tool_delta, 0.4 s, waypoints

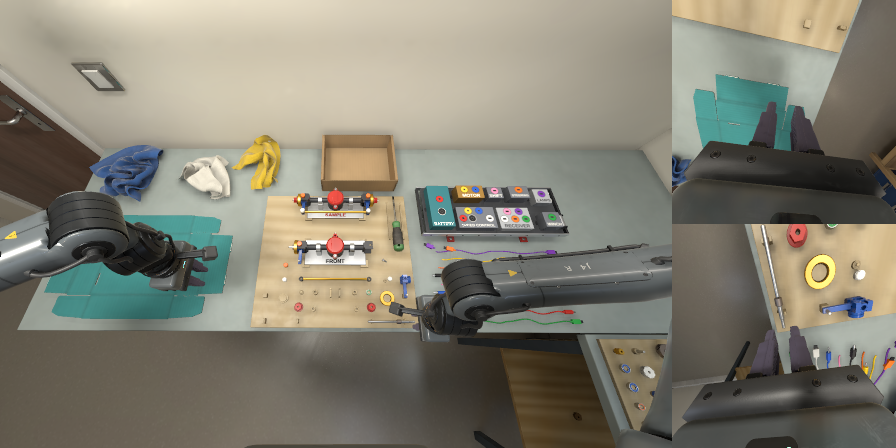R 214 689 32, 0 100 0, 1 0 100, 20. L -332 597 128, 0 100 0, 0 0 -100, 23. Base. Head 0 66. Camera 769, 0 91 41, 100 0 0

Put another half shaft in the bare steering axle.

R501500545 B500500500
